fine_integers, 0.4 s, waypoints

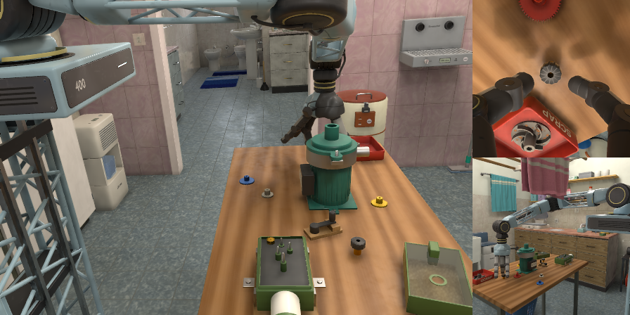R 654 384 60, 0 0 -100, -75 66 0, 39, tips 0 -32 176, 30 122 159, 0 30 178, -30 125 157. Base. Camera 486 -658 488, -8 92 -39, 100 6 -7
65448,38422,6015,12995,-28578,-14,3938,0,-3239,17569,3035,12219,15927,0,3030,17798,-3034,12450,15703,0,0,0

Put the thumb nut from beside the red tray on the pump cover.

65428,38309,3329,13000,-28587,-28,3933,0,-3150,17519,3034,12561,15590,0,2999,17809,-3034,12434,15725,3,0,-2
